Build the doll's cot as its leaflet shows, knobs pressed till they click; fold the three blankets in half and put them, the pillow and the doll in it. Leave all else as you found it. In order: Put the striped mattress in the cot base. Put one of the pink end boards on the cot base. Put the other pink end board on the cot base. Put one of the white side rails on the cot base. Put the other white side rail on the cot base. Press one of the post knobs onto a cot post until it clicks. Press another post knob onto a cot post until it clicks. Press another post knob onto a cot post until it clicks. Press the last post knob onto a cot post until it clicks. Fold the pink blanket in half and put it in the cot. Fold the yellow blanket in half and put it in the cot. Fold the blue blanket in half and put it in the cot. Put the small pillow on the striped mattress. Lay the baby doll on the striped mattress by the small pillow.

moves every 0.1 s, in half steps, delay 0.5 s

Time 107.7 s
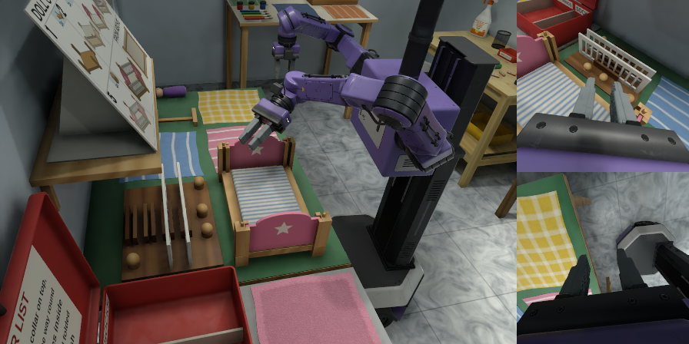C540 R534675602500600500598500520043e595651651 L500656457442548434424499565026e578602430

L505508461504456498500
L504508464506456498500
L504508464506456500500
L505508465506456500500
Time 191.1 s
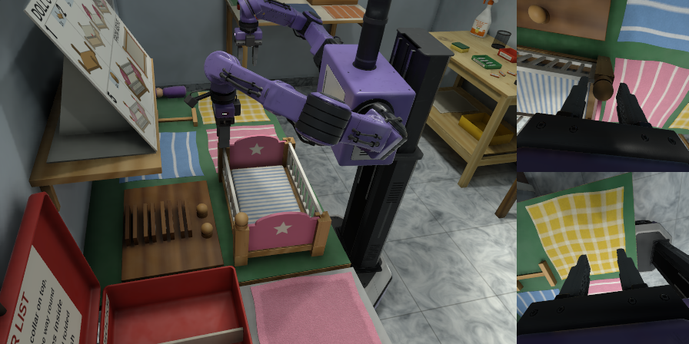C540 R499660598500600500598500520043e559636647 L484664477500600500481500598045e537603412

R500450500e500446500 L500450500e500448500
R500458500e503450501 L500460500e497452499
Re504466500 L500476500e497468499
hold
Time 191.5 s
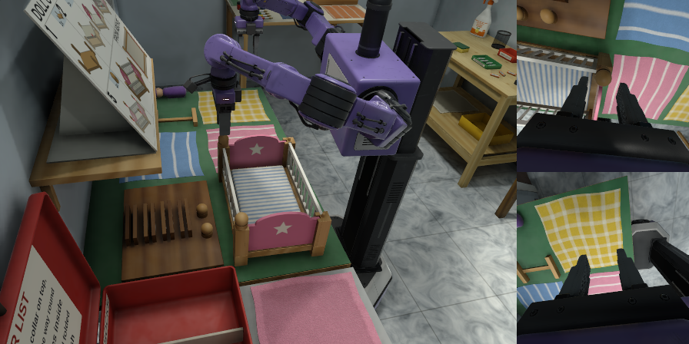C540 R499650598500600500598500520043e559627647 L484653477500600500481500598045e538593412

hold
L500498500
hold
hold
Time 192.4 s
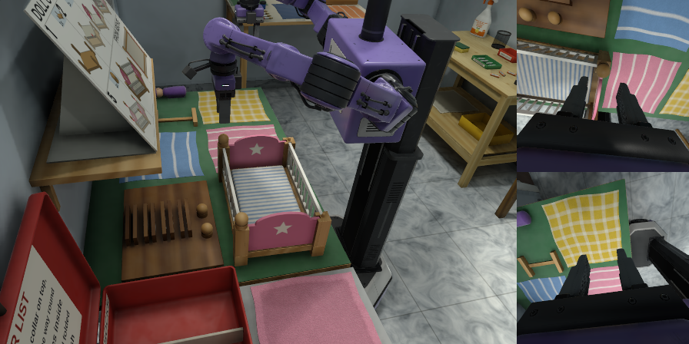C540 R499642598500600500598500520043e560618647 L484646477500600500481500598045e537585412

B473499534
L494502502 B488500514
R489506505
L488504503
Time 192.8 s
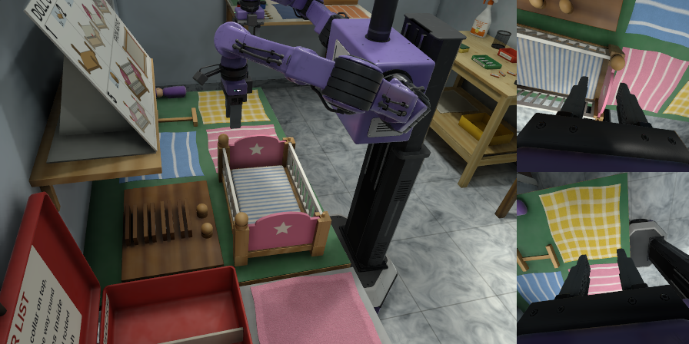C540 R501642590500600500596500529043e557618645 L498646468500600500471500596045e557585409

hold
hold
R506496500
hold
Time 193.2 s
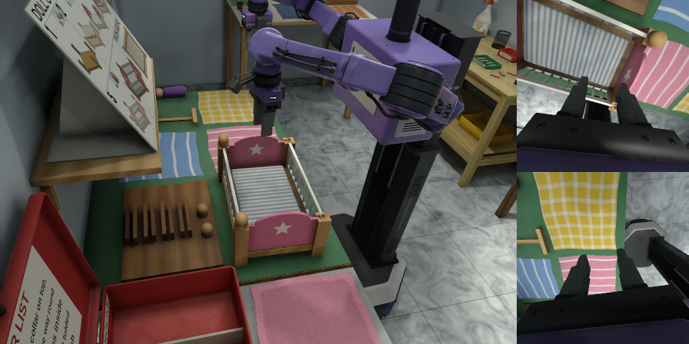C540 R504642585500600500594500535043e556618643 L509646463500600500466500594045e572585408

hold
hold
hold
hold
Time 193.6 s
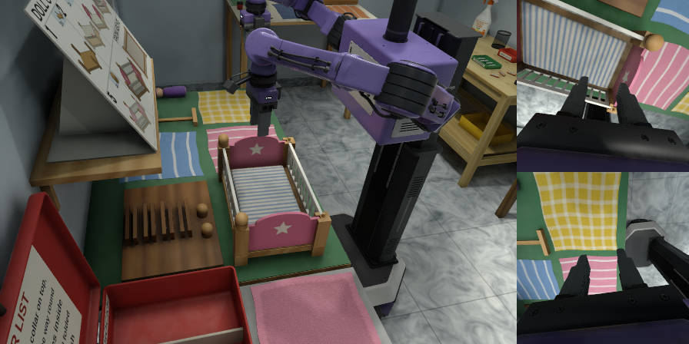C540 R504642586500600500594500535043e556618643 L509646463500600500466500594045e571585408

hold
hold
L493504494
L488510488500502500500
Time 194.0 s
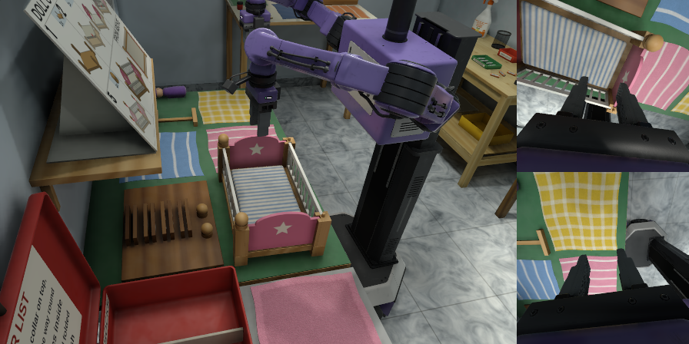C540 R504642586500600500594500535043e556618643 L508646463500600500466500594045e571585408

L477516477500504500500
L468522470500506500500
L458530461500508500500
L452536453500510500500
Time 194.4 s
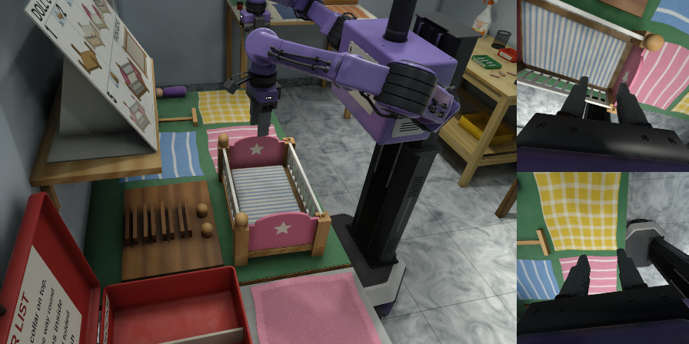C540 R504642586500600500594500535043e556618643 L508646463500600500466500594045e571585408

L446538449500510500500
L445540447500510500500
L443540448500510500500
L443542448500510500500
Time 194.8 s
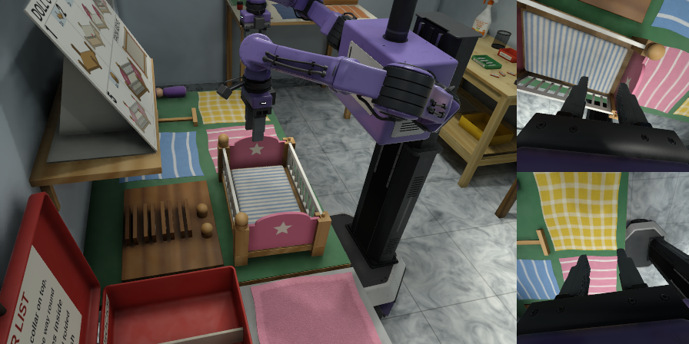C540 R504642586500600500594500535043e556618643 L502650458500600500469500595045e569587408

L445544452499510503500
L446548454499508503500
L444550461499506503500
L444554465500504500500
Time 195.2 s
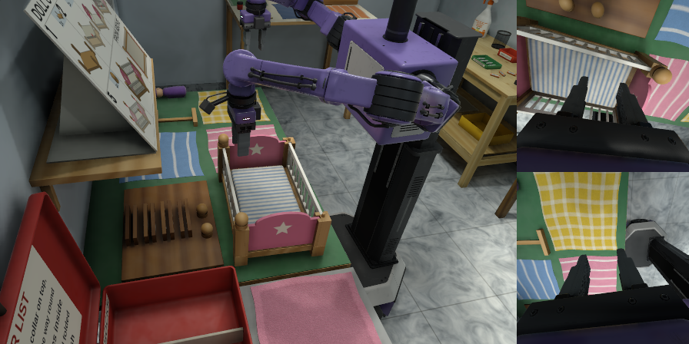C540 R504642585500600500594500535043e556618643 L493657449501600500475500597045e566591409

L447558472
L451562477
L458562483
L466562486
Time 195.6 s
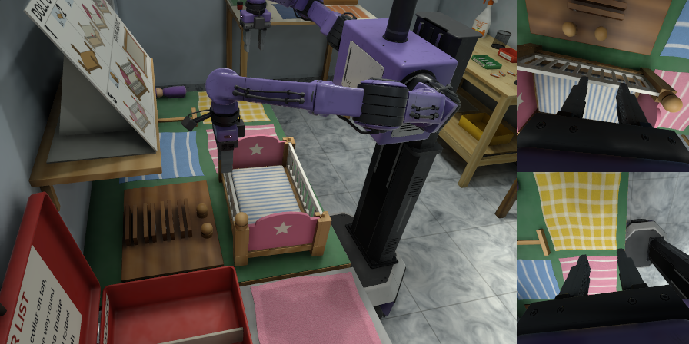C540 R504642585500600500594500535043e556618643 L483665442500600500479500598045e561596411

L474560489
L482558493
L488552497
L493544499
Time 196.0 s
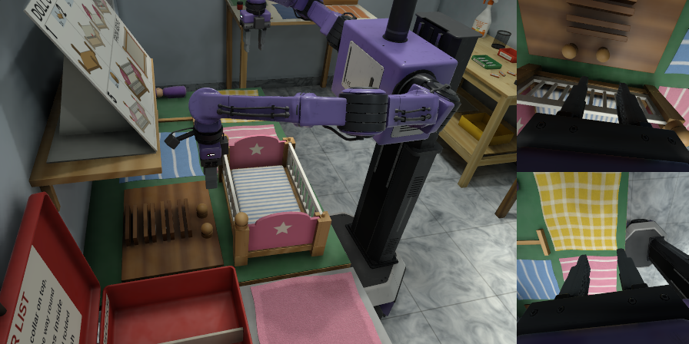C540 R504642586500600500594500535043e556618643 L475675438501600500480500598045e555603415

L495534498
L497526499
hold
hold
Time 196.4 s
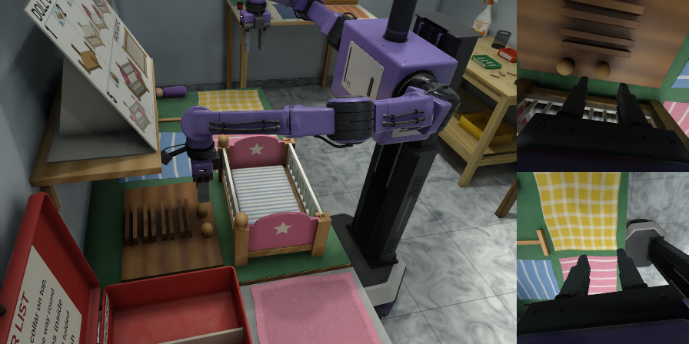C540 R504642586500600500594500535043e556618643 L472684437501600500480500598045e551609418

L500502500
hold
hold
L500506500
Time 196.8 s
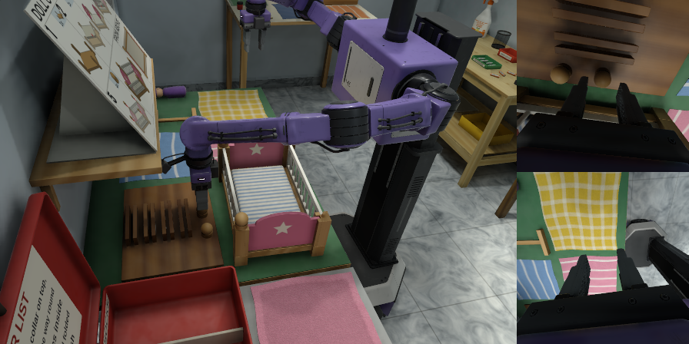C540 R504642586500600500594500535043e556618643 L472688437501600500480500598045e551612419

L500512500
L500520500
L500524500
L500528500
L500530500
L500532500499502503500
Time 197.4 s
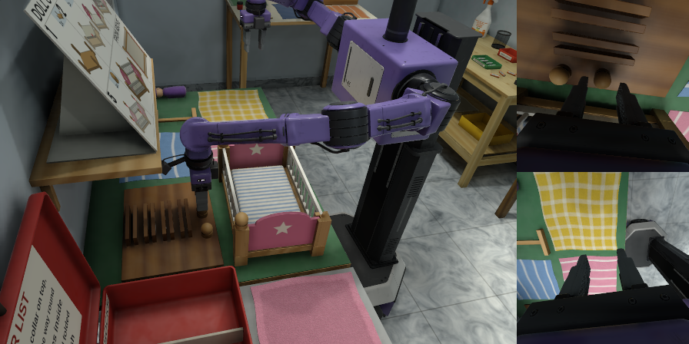C540 R504642586500600500594500535043e556618643 L472689437500600500480500598045e550612419

L500530500
L500526500
L500520500500500500500
L500514500
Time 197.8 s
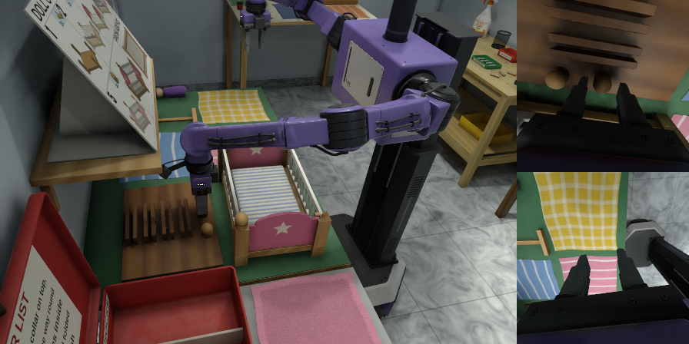C540 R504642586500600500594500535043e556618643 L472693437501600500480500598045e550615419

hold
hold
hold
L502498499500500500460
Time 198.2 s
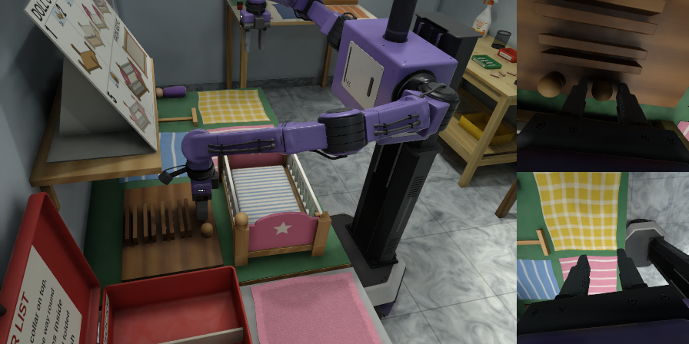C540 R504642586500600500594500535043e556618643 L472698437499600500481500598045e550617420

L502498499500500500460
L500498500500500500469
L500500500
hold
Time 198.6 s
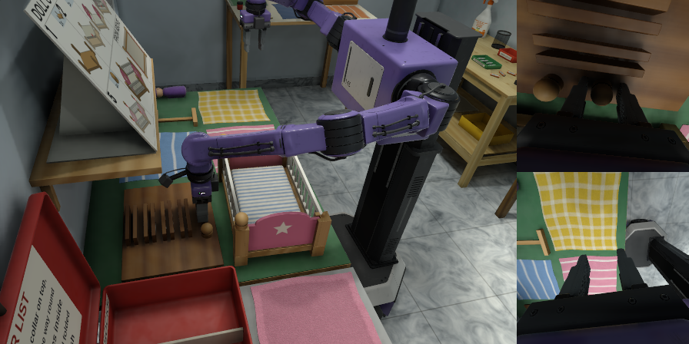C540 R504642586500600500594500535043e556618643 L472699437500600500481500598045e549618420

hold
hold
hold
hold
hold
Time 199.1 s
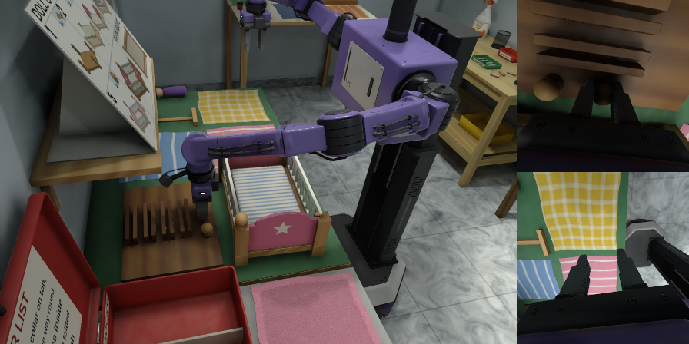C540 R504642586500600500594500535043e556618643 L472699437500600500481500598028e550618420

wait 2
L500488500
L502474499
L502456499
L504442500
L504434500
L504430500
L504430500
L508430503
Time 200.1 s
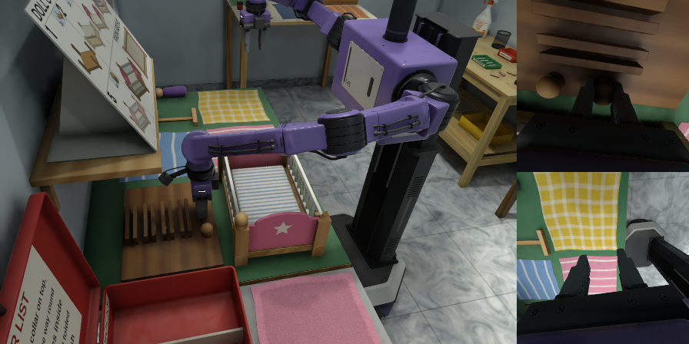C540 R504642586500600500594500535043e556618643 L472695437500600500481500598028e550616419

L512434508
L518436512
L525440518
L531444522
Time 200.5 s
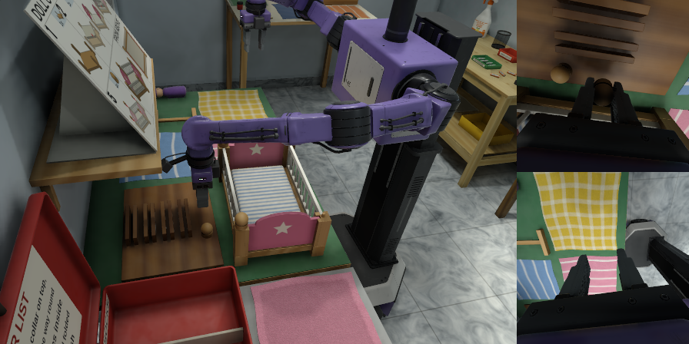C540 R504642586500600500594500535043e556618643 L472683437499600500481500598028e552609417

L537446526
L540450529
L545456535
L551466544
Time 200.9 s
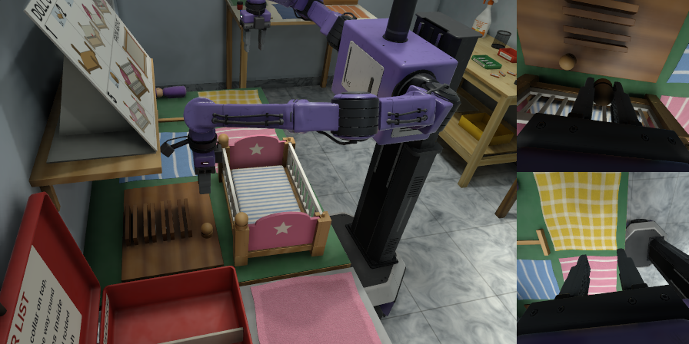C540 R504642586500600500594500535043e556618643 L476673439499600500481500598028e554603416

L561478552
L568488558
L572494563
L575498564
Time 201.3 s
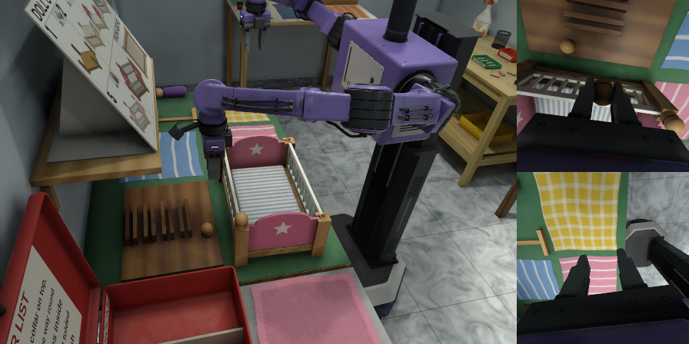C540 R504642586500600500594500535043e556618643 L483665444499600500481500598028e559597413

L575498564
L575496564
L575496564
L574496567
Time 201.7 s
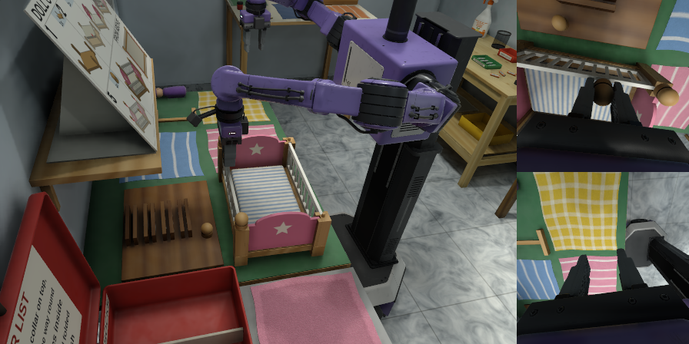C540 R504642586500600500594500535043e556618643 L494663454499600500481500598028e563594409

L574496567
L574498567
L575498564
L574498562
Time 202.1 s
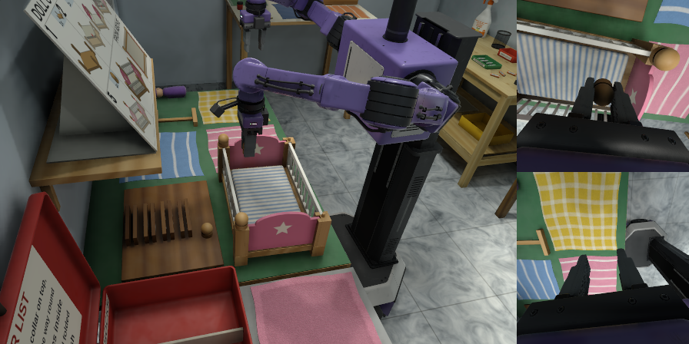C540 R504642586500600500594500535043e556618643 L506662464499600500481500598028e566592408

L571498559
L562502554
L551508544
L539512536
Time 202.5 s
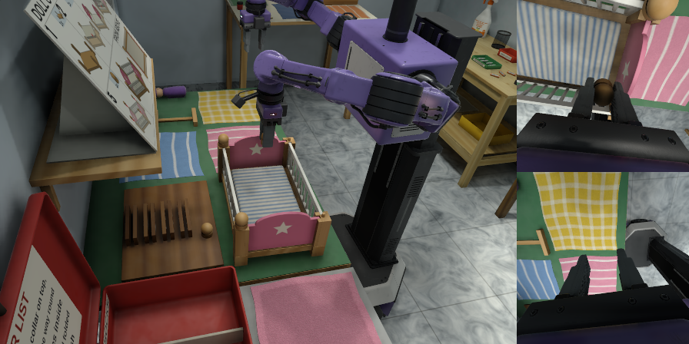C540 R504642586500600500594500535043e556618643 L517662474499600500481500598028e567590408

L527516523
L517518515
L509516507
L505514502
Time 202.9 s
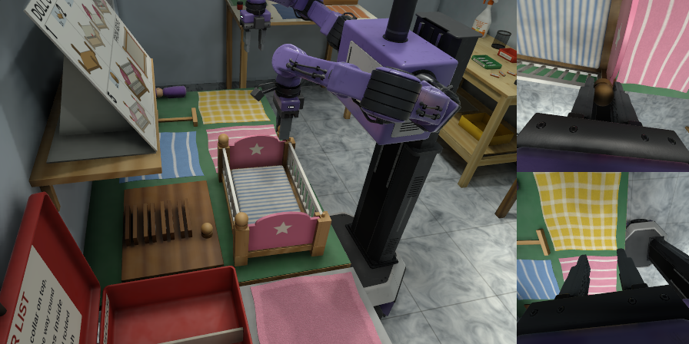C540 R504642586500600500594500535043e556618643 L529662484499600500481500598028e565589410

hold
L500504500
hold
hold
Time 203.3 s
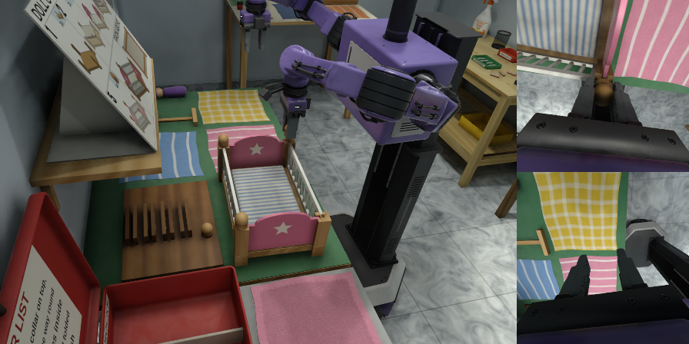C540 R504642586500600500594500535043e556618643 L532665486500600500481500598028e564590411

L500500500
L500502500
L500504500502498499500
hold
L500504500
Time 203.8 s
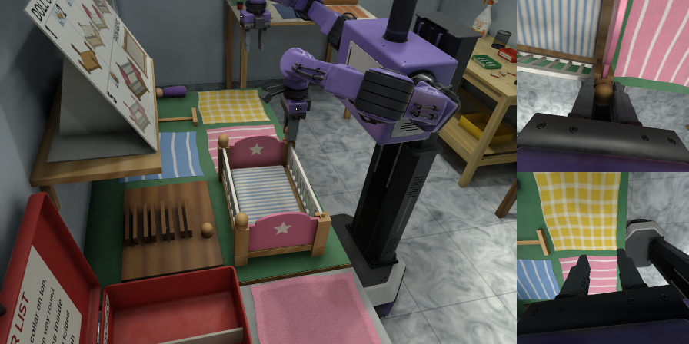C540 R504642586500600500594500535043e556618643 L532666486500600500481500598028e563590411

hold
L501504502
hold
L500504500
L500504500
hold
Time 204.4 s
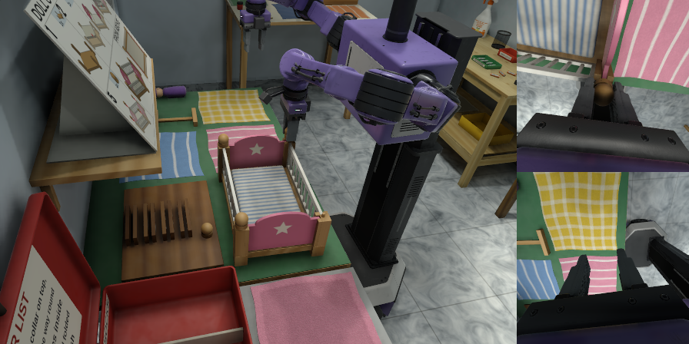C540 R504642586500600500594500535043e556618643 L532667486500600501480499598028e563591411

L500504500
L500504500
L500504500
L500504500
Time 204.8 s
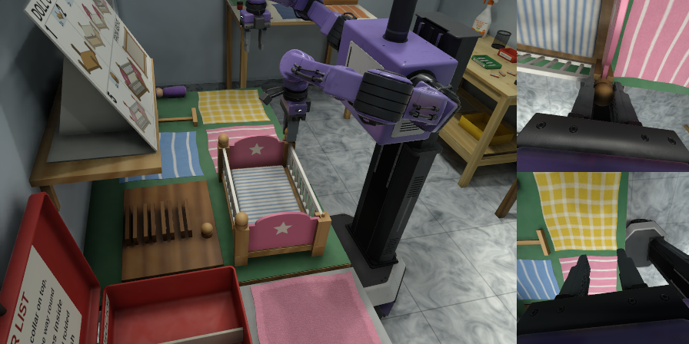C540 R504642586500600500594500535043e556618643 L532667486500600500480500598028e563591411

L500504500
L500504500
L500504500
L500504500
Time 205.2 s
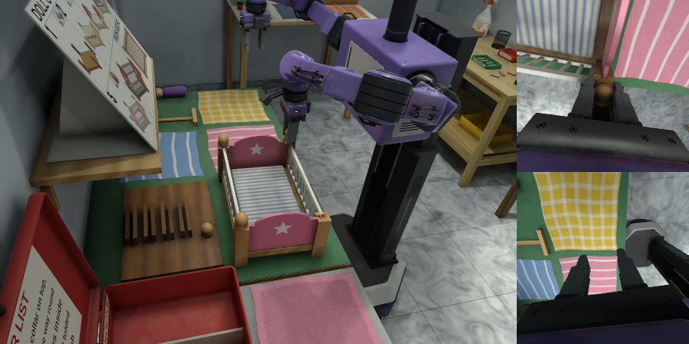C540 R504642586500600500594500535043e556618643 L532668486500600501480500598028e563591411

L500504500
L500504500
hold
L500506500
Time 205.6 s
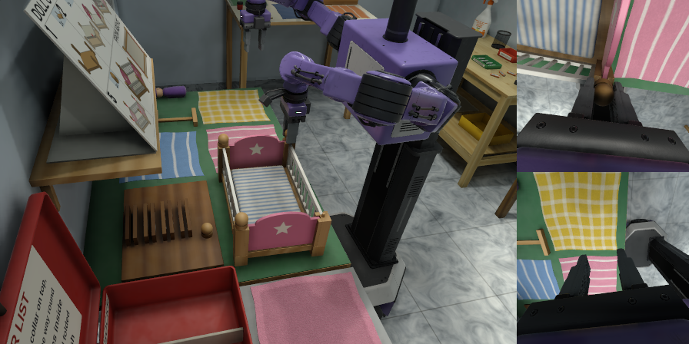C540 R504642586500600500594500535043e556618643 L532668486500600501480499598028e563592411

L500500500
hold
hold
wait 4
L500502500
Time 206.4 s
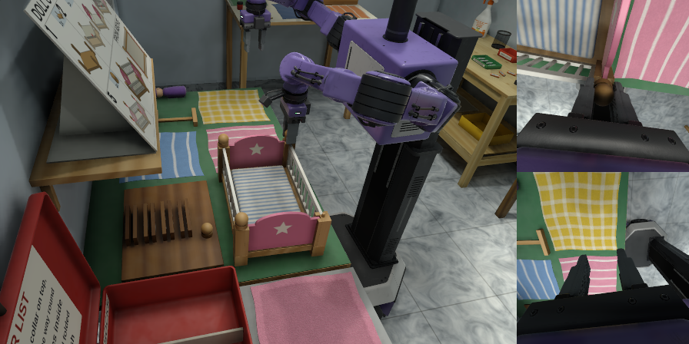C540 R504642586500600500594500535043e556618643 L532669486500600501480500598028e563592411

hold
L500504500
L500506500
hold
L500508500
L500510500
hold
L498510501
L498512501
L498514501
hold
L498516501
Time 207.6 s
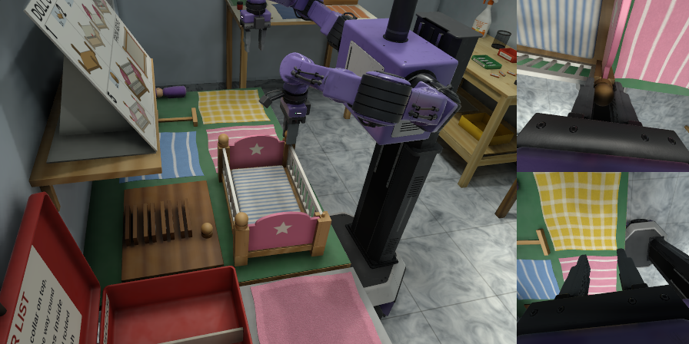C540 R504642585500600500594500535043e556618643 L532669486500600500480500598028e563592411

L498518501
hold
L498520501
L498522501
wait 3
L498518501
L498516501
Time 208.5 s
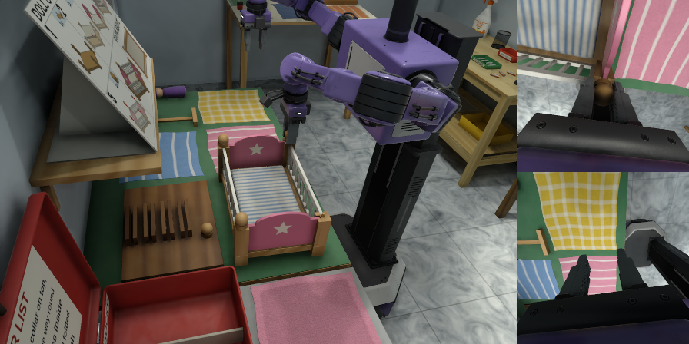C540 R505642585500600500594500535043e556618643 L532669486500600500480500598028e562592411

L498512501
L498510501
L498506501
L498504501
L498500501
L498498501
hold
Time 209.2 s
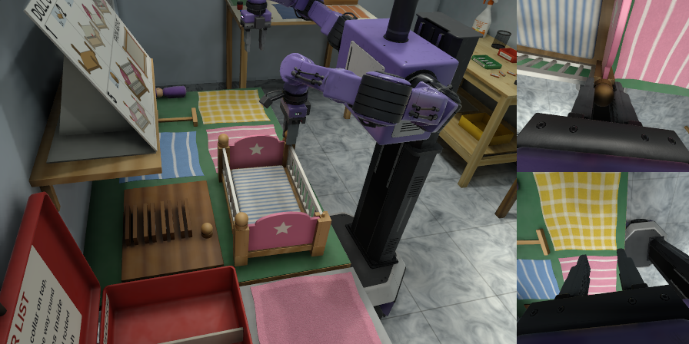C540 R504642585500600500594500535043e556618643 L532669486500600500480500598028e562592411

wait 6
L498498501500500500518
hold
hold
hold
hold
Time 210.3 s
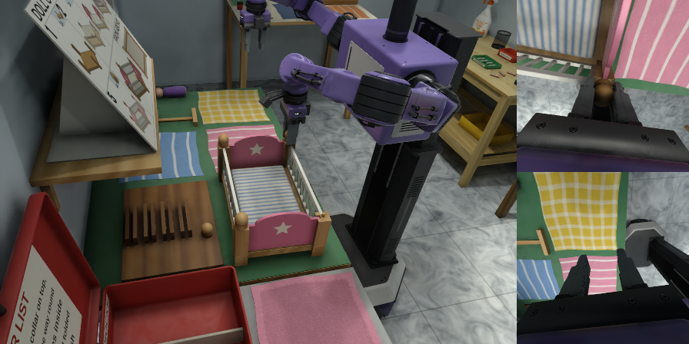C540 R504642585500600500594500535043e556618643 L532669486500600500480500598028e562592411

hold
hold
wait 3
L502490499
L502480499
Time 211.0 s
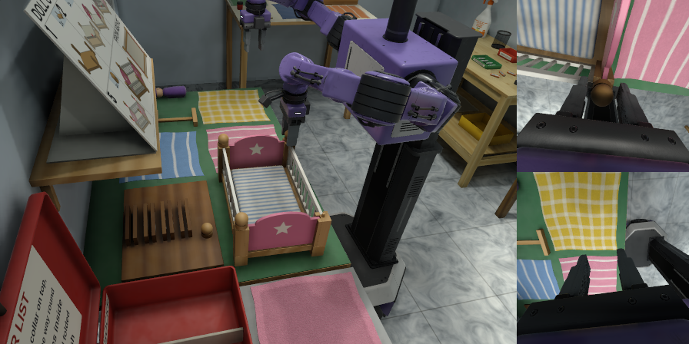C540 R504642586500600500594500535043e556618643 L532669487500600500480500598046e562592411

L500464500
L500454500
L494450492
L489456479
L478468459
L468480440
L459488424
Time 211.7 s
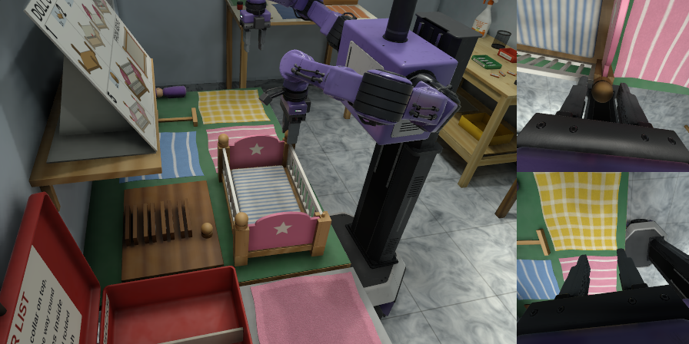C540 R504642586500600500594500535043e556618643 L532665487500600500480500598046e564590411

L453494415
L450498413498502501500
L447500412
L446502412
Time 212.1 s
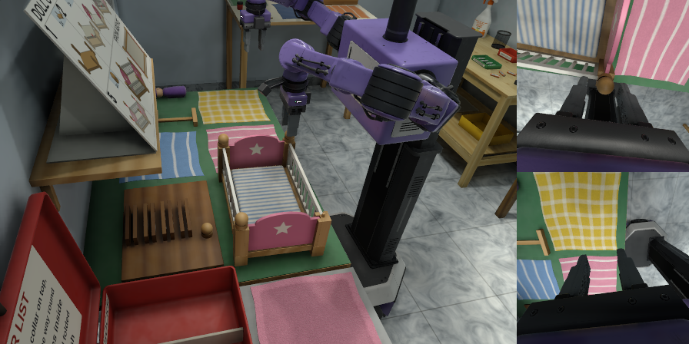C540 R504642586500600500594500535043e556618643 L529658483500600500480500598046e568588408

L443506416
L439508417
L438510420
L436510421
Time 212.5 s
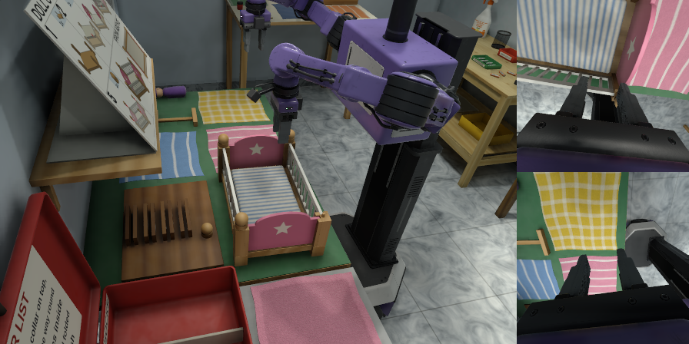C540 R504642585500600500594500535043e556618643 L520657467500600500480500598046e573589403

L434510421
L434512421
L434512421
L436512421
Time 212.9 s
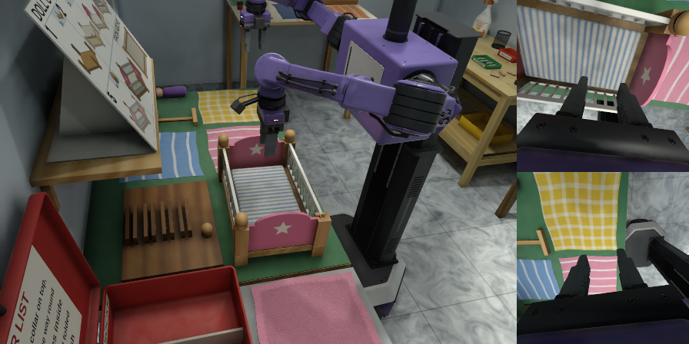C540 R504642585500600500594500535043e556618643 L512658455500600500481500598046e575591401

L435514423
L438522431
L441532438
L446546449
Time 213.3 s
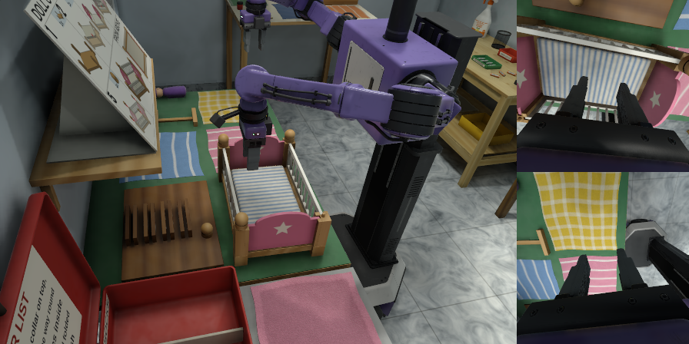C540 R504642586500600500594500535043e556618643 L499660440500600500481500598046e573593401

L451556456
L457562464
L460564471
L469564478
